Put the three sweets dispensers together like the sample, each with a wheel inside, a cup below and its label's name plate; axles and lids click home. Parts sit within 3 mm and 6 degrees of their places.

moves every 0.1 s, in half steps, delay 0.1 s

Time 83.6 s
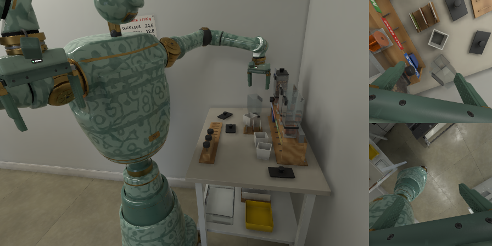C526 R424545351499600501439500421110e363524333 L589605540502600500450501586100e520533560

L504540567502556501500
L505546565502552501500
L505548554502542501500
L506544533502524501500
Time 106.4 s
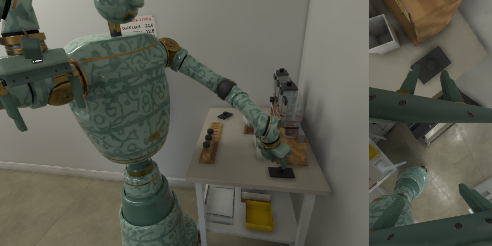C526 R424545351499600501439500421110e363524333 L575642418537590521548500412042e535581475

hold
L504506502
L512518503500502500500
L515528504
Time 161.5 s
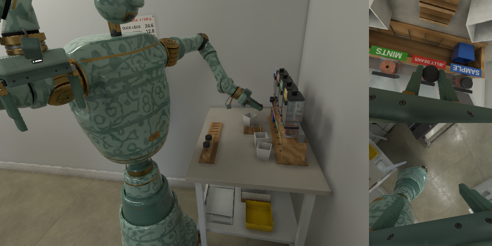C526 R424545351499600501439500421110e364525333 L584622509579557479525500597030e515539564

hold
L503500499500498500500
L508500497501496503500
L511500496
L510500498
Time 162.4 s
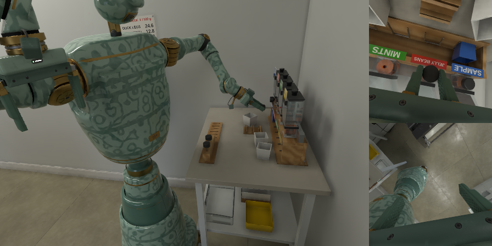C526 R424545351499600501439500421110e364525333 L588622508579558481523500597030e517540562

L511498496
L511498496
L510500498
L510500498
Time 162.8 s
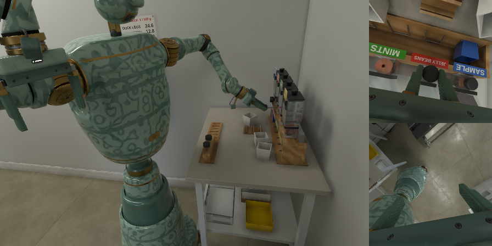C526 R424545351499600501439500421110e364525333 L590622507579558481523500597030e519540561

L512498498
L512498498
L511498496
L511498496
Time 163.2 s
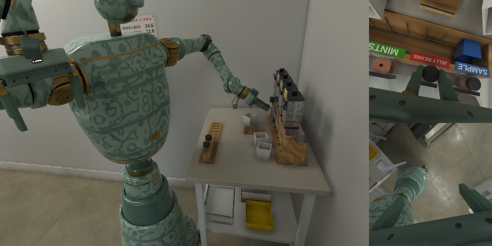C526 R424545351499600501439500421110e364525333 L593622507579558481523500597030e520541560

L510498498
L510498498
L510500498
L510500498
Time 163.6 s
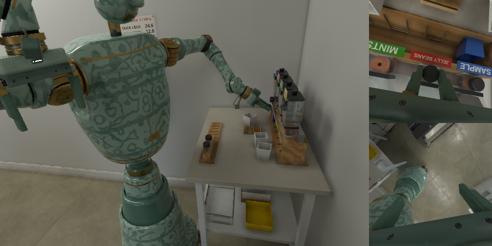C526 R424545351499600501439500421110e364525333 L595622506579558481523500597030e521541559

L512498498
L512498498
L511500496
L511498496
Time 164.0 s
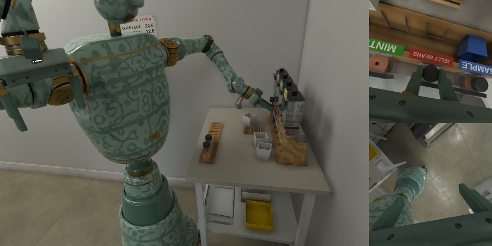C526 R424545351499600501439500421110e364525333 L598622506579558481523500597030e522542558

L510498498
L510498498
L510498498
L510498498
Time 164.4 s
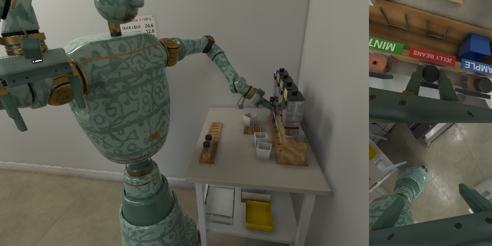C526 R424545351499600501439500421110e364525333 L600622505579558481523500597030e523542557

L511500496
L515498496
L519498495
L524500495
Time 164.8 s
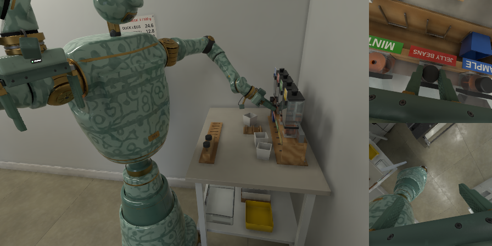C526 R423545352499600501439500421110e364525333 L600622505578559481523500597030e524542557

L527498494
L531498494
L536498492
L505502498499500497500
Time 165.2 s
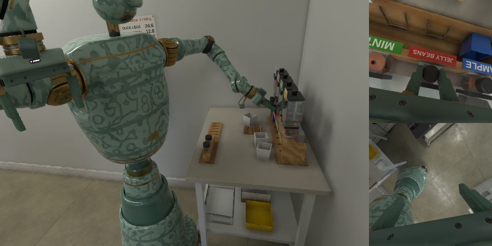C526 R422545352500600500439500421110e364525333 L601623505578560481524500597030e524543557

L505500498
hold
hold
hold
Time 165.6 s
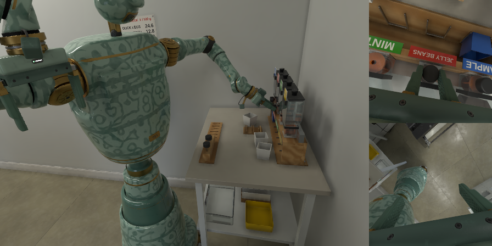C526 R423545352499600501439500421110e364525333 L601623505578559481524500597030e524542557

hold
L504498495499500497500
L501498498
hold
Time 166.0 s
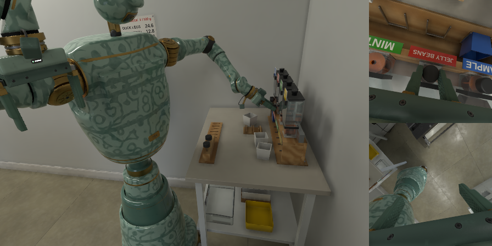C526 R424545351499600501439500421110e364525333 L601623505578559481524500597030e523542557

hold
hold
L499498497501500498516
hold
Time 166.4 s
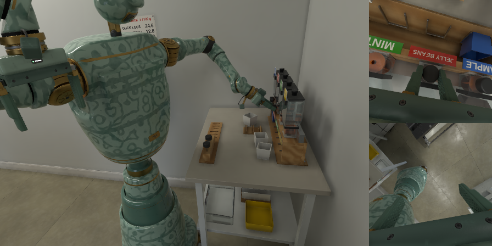C526 R424545351499600501439500421110e364525333 L601623505579559481524500597030e523542557

hold
L500500500
L490492502
L473480508
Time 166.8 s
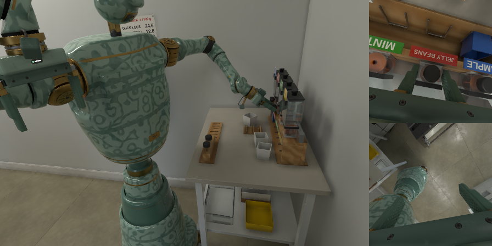C526 R424545351499600501439500421110e364525333 L600622505579558481524500597046e523542558

L450474505501500507500
L429476493506500518500
L414484476509500530500
L411498460511500541500
